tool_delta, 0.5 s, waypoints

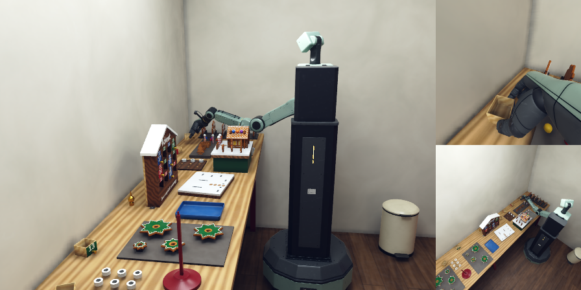R -217 688 2691, -57 82 -7, -13 0 99, 34, tips 20 20 149, 19 91 150, 8 54 76, -13 51 67. Base. Camera 1611, -1 28 96, 100 2 0

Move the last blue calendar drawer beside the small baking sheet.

R569500402500500500485t501516498i502484498m500500500r500501500 B500500500
